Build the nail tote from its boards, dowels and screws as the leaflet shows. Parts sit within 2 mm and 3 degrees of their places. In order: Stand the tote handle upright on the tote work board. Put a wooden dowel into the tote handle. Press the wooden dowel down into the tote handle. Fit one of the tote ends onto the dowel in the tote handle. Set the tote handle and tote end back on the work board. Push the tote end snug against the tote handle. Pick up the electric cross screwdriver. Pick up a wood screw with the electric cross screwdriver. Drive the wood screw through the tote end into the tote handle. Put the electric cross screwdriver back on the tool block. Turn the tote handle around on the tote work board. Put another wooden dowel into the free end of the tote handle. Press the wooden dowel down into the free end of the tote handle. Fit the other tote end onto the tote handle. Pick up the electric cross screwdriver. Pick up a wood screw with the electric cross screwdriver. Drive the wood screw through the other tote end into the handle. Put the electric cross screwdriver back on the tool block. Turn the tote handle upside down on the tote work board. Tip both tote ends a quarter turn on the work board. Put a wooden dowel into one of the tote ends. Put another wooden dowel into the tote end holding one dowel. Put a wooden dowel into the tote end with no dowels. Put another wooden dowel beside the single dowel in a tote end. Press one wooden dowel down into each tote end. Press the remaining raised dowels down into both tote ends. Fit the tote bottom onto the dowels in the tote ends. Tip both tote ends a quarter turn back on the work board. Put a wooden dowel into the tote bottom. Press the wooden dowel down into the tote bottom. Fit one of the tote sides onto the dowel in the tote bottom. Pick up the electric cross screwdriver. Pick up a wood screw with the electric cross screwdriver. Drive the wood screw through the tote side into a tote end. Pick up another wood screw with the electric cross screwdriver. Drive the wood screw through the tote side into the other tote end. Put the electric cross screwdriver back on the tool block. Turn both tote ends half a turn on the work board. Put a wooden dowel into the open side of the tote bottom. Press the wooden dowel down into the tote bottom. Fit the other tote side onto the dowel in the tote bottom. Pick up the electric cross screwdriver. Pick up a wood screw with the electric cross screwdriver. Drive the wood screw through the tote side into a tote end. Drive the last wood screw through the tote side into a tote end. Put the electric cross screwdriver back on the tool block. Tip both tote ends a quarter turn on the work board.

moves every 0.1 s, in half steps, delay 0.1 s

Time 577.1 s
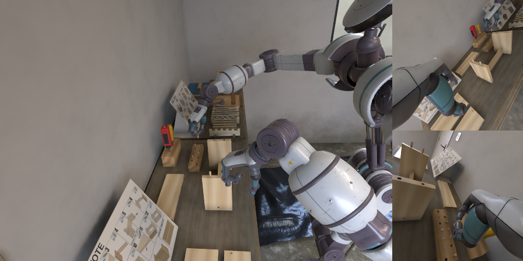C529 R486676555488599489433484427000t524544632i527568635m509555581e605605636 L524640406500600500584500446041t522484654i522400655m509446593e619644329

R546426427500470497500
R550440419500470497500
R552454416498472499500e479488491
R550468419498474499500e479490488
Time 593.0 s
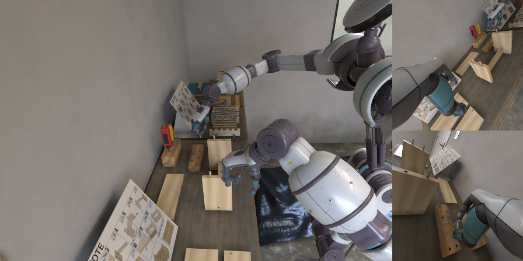C529 R491678559488599488433483428000t524545633i527568635m509555581e610607638 L524640406500600500584500446041t522484654i522400655m509446593e619644329

R555426426500476497500
R555428426500476497500e494474501
R556428424498476499500
R556432424498474499500
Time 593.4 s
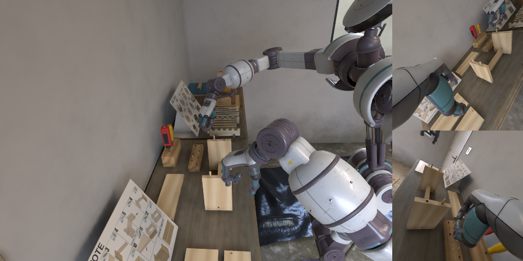C529 R502663544490599487445484418000t524545633i527568635m509555581e610602639 L524639406500600500584500446041t522484654i522400655m509446593e619644329

R556454427498476499500
R552476429500478497500
R544506443500484497500
R528524459498488499500e486508492
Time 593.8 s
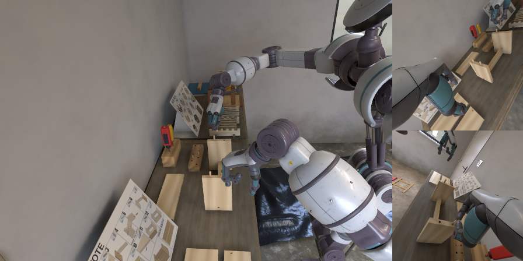C529 R513655529493599486459484410000t524545633i527568635m509555581e608600639 L524640406500600500584500446041t522484654i522400655m509446593e619644329

R516532480
R505524494
R500514500
hold
